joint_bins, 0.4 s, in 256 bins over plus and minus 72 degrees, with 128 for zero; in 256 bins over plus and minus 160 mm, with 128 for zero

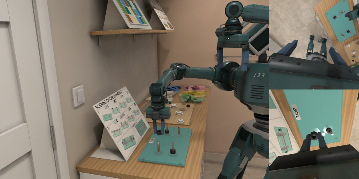R joints 100 14 -109 60 -72 81 -7, 582 -99 109, -1 1 -100, -75 66 1, 25. L joints 156 26 -123 83 -35 102 -134, 389 148 434, 0 0 -100, 0 -100 0, 110. Torso joints 383. Base. Camera 1085 823 570, -38 -90 -23, -92 40 -5

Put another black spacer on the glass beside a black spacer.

126 122 129 119 128 129 126 36 128 128 128 128 128 128 128 255 128 128 128 128
